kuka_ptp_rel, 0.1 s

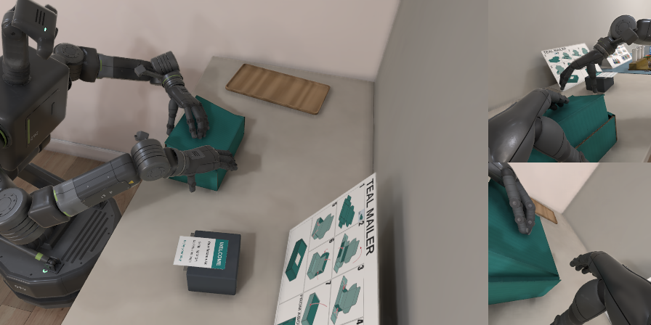R joints 117 32 -78 71 104 -53 -16, 720 -78 895, 19 24 -95, 58 76 30, 96, tips 15 -12 123, 21 106 124, 4 106 125, -13 107 122, -28 103 103. L joints 83 39 -40 115 63 -62 46, 588 49 898, 16 -59 -79, -85 32 -41, 96, tips 15 11 124, 21 -107 124, 4 -110 124, -12 -109 121, -29 -105 102. Torso joints 79. Base. Camera 979 -756 1674, -17 68 -71, 96 28 4

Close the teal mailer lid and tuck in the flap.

R: PTP_REL {A1 0.27, A2 3.13, A3 0.02, A4 3.65, A5 -1.83, A6 2.03, A7 3.59}
R: GRIP(95.8)
L: PTP_REL {A1 -0.77, A2 0.34, A3 0.01, A4 0.65, A5 -0.37, A6 0.33, A7 0.17}
L: SET_middle({middle_x 0.3, middle_y 3.1, middle_z 0.8})
